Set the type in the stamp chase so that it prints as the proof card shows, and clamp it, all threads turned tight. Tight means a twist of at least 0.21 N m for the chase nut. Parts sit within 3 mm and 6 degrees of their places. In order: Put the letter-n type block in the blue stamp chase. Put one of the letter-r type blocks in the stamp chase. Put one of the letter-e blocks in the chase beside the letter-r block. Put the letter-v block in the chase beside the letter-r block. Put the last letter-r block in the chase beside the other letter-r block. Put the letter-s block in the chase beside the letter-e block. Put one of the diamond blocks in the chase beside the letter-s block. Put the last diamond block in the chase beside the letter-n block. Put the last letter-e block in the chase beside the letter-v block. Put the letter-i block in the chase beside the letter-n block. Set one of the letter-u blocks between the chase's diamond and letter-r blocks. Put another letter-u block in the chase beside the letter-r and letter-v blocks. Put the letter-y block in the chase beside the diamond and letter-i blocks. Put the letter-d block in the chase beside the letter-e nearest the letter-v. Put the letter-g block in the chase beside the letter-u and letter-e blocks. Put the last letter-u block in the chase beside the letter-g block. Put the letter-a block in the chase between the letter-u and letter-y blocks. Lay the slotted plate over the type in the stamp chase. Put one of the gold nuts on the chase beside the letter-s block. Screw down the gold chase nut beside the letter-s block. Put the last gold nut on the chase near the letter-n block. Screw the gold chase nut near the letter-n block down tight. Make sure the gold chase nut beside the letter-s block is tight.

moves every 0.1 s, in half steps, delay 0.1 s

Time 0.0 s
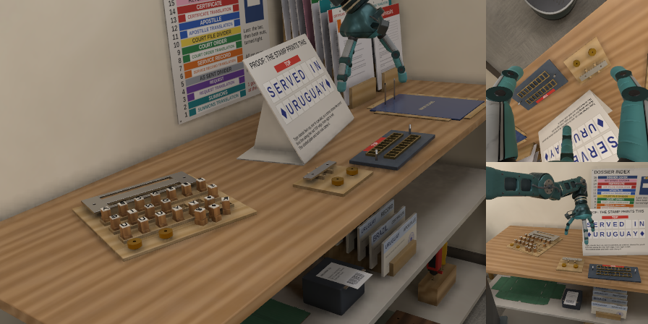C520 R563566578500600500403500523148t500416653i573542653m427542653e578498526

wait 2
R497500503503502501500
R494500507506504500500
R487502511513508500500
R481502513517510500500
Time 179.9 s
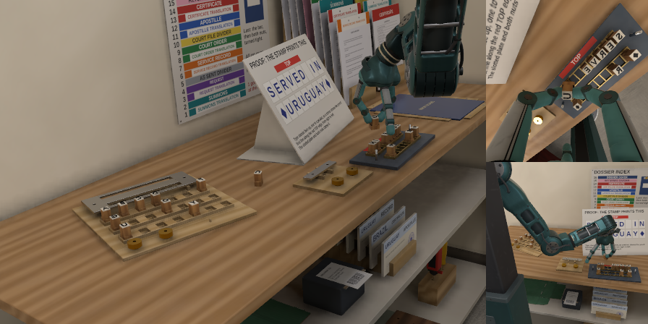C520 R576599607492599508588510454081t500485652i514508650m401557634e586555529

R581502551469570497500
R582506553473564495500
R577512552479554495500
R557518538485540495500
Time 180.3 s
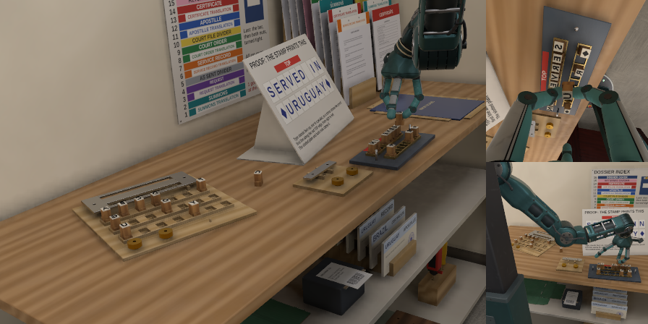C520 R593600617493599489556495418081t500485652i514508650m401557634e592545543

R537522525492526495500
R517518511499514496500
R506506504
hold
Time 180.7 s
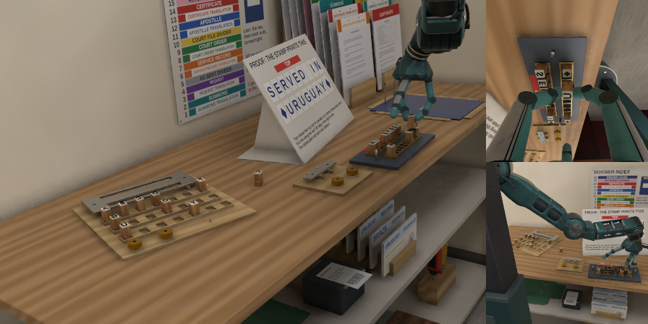C520 R601604622492598484541489410081t500485652i514508650m401557634e596537551

hold
R497510503495502498500
R496518508490506497500
R496522506
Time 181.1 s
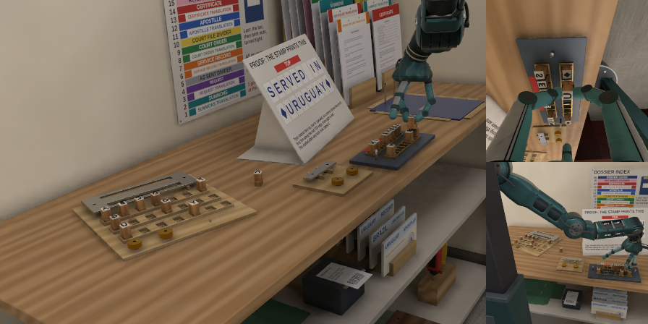C520 R600605622493598482540486409081t500485652i514508650m401557634e596537552

R499524503497502499500
R499524498
R500516500
R500512500
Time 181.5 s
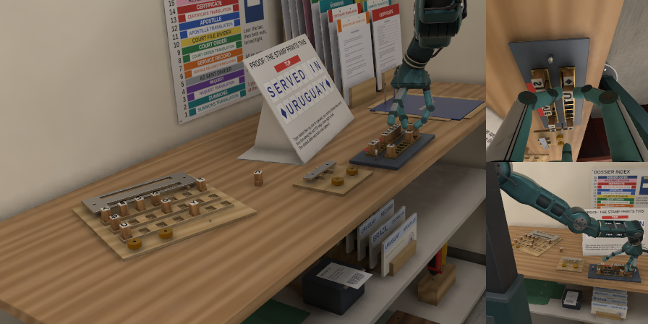C520 R600610622493598480538484409080t500485652i514508650m401557634e596531556

R501508502
hold
R499502503
R499500503
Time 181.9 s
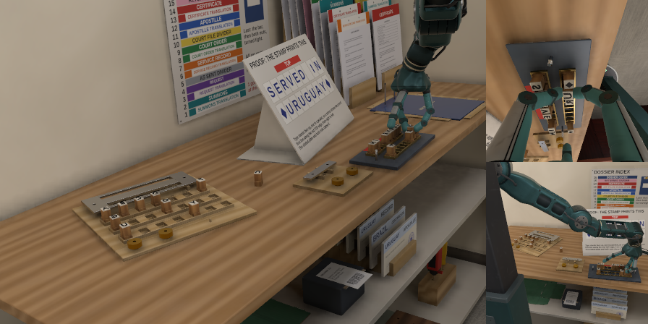C520 R600611622494598480538484409080t500485652i514508650m401557634e596530557

R500500504
R499502503503500501500
R499506498507500502500
R501508491514500503500
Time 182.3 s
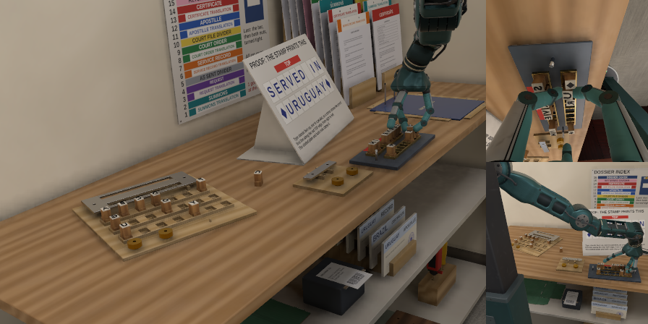C520 R600612623493598482539486409081t500485652i515508650m401557634e596531556

R502508489521500505500
R500508489521500505500
R502506493516500503500
R501504497509500501500
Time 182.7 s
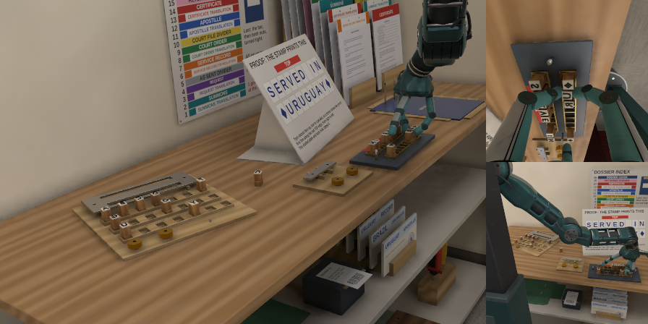C520 R600613622491599495539499408081t500485653i515508650m401557634e595541547

hold
R500502500
hold
Rt500496499i503502499
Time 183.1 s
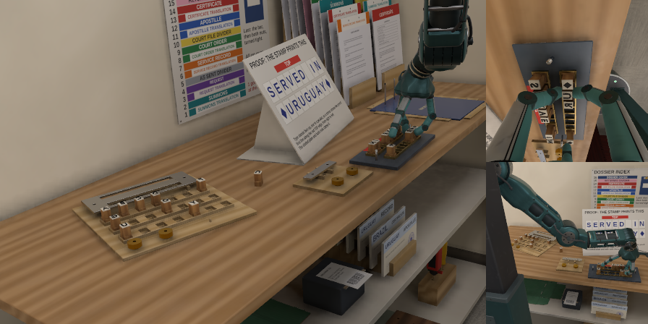C520 R600613621491600497539501408081t500485652i515508650m401557634e595544544

hold
Rt500496499
Rt500495500i503502500
Rt500495501i504502502
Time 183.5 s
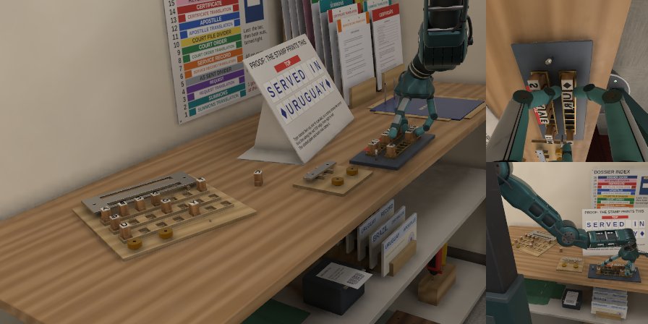C520 R600613621491600497539501408086t500480651i517510649m401557634e595544544

Rt500497501i502501502
Ri500500501
Ri499500501
Ri500500501
hold
Ri501500501
hold
Ri500500501
R500494500
R500472500
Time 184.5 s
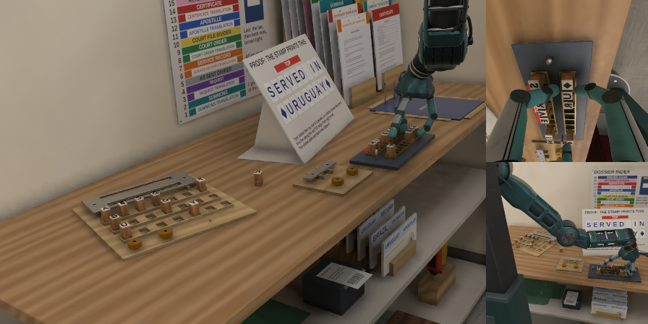C520 R600613621491600497539501408091t500476652i520512652m401557634e595544544

R494448496500498500500
R468436482504486499500
R435440464507470497500
R407462451511458494500
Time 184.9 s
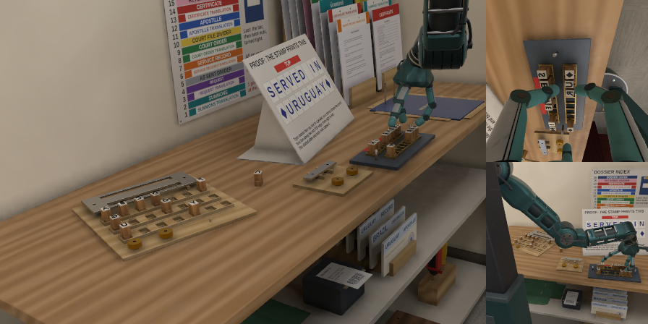C520 R598604620491600498542502409091t500476652i520512652m401557634e594546541

R393486442512450493500
R388502439514442493500
R390506441516434492500
R393508442514430491500
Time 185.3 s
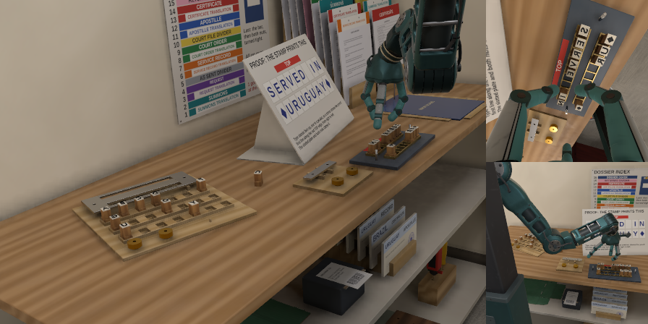C520 R577599610496600506571507429091t500476652i520512652m401557634e585555530

R393508442511428489500
R392506444507428489500
R392506444500426489500
R394506446493428488500
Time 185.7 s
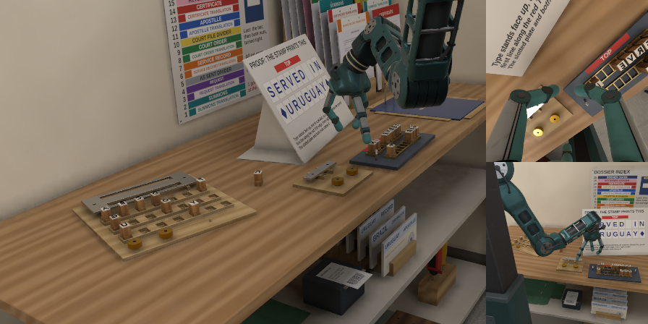C520 R552601597500599513598503481091t500476652i520512652m401557634e576558522

R395506447488428485500
R393506448484430485500
R392506446481434484500
R390506445479438484500
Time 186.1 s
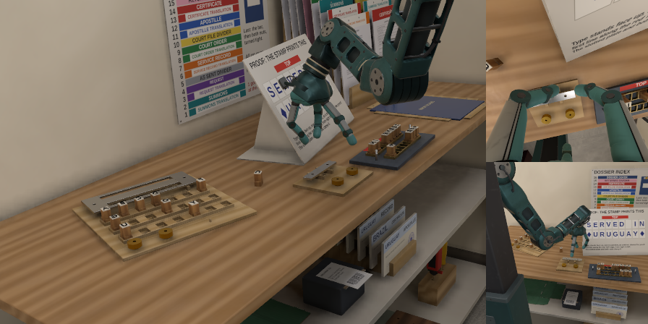C520 R532602588505600507596493526091t500476652i520512652m401557634e568555527

R392508444480444486500
R402512449486454490500
R417516456489466493500
R441520469492476496500
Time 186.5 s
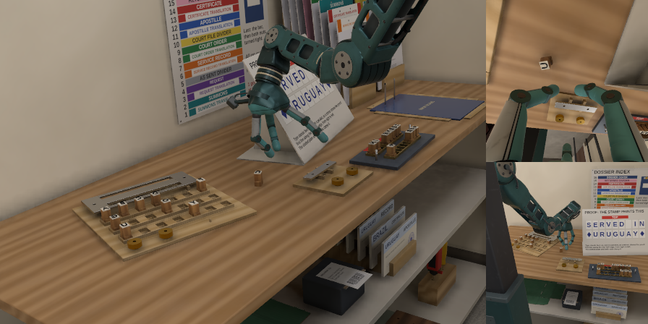C520 R510604577514599498577490563091t500476652i520512652m401557634e552547534

R463522480495486498500
R482516492497494499500
hold
R500500500
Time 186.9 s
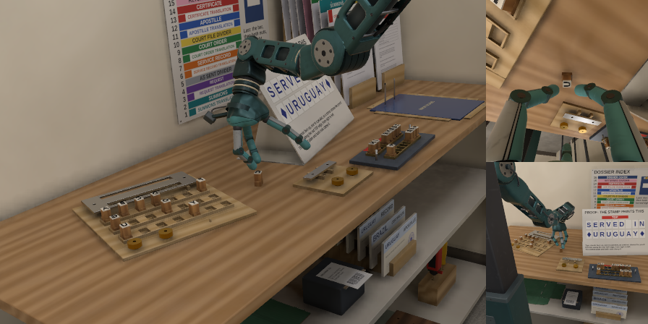C520 R501608572518598496568491573091t500476652i520512652m401557634e544542536

hold
hold
R503508501
R504518500
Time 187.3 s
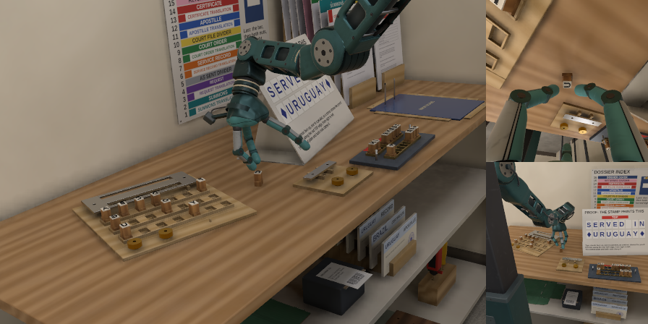C520 R501608572517598496568491573091t500476652i520512652m401557634e544542536

R502526499500502500500
R500528500
R500524500
R500520500
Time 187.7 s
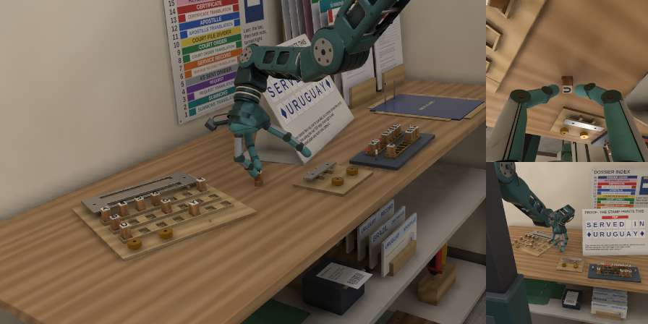C520 R501613572517598496569491572091t500476652i520512652m401557634e544541536

R500512500
R500506500
hold
hold
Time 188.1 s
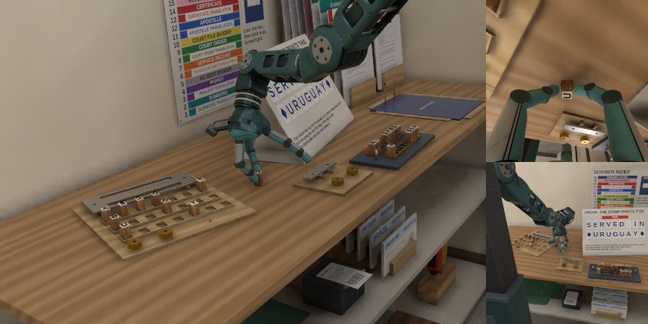C520 R501616572517598496569491572091t500476652i520512652m401557634e543541537

hold
Rt500505500i497498500
Rt500507499i493496497
Rt500508498i493496497
Rt500508498i493496497
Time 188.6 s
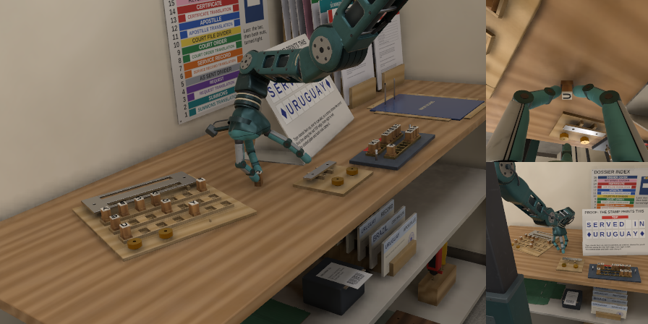C520 R501616572517598496569491572084t500482652i516509651m401557634e543541537

Rt500508498i493496497
hold
Rt500505498i493496496
hold
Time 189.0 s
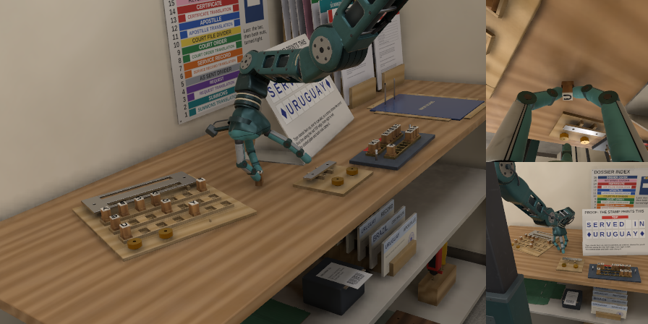C520 R501616572517598496569491572081t500485652i515509651m401557634e543541537

hold
R500472500
R505442502501502502500
R531424514503514503500
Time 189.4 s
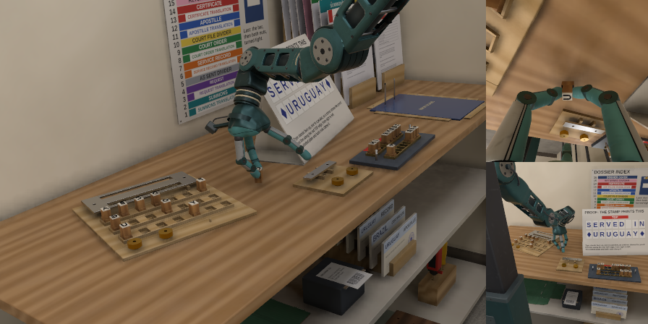C520 R501612572517598496569491572081t500485652i515509650m401557634e544541536

R562426528508530504500
R594450542514546508500
R613474550517560511500
R620492553518568513500
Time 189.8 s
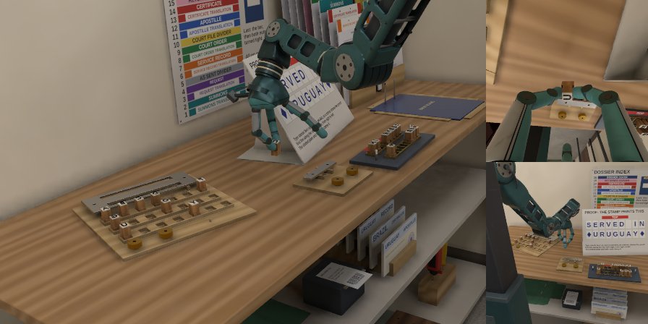C520 R516600578511599500585490552081t500485652i515508650m401557634e554549532

R618498554519574512500
R613502552517578511500
R608502549514578510500
R606500550509578507500
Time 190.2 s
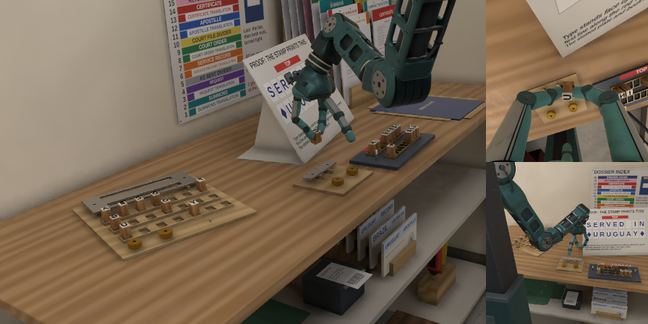C520 R540599589505600508600495500081t500485652i515508650m401557634e570557524

R606500550502578506500
R609500553497580503500
R611500557492578501500
R613500558487576500500
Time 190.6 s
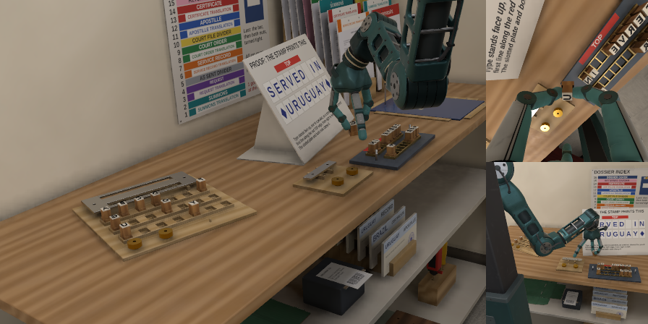C520 R565599600505600504580499440081t500485652i515508650m401557634e579558524

R615502557487570499500
R607506552489558498500
R591510545491544499500
R568518532496530500500
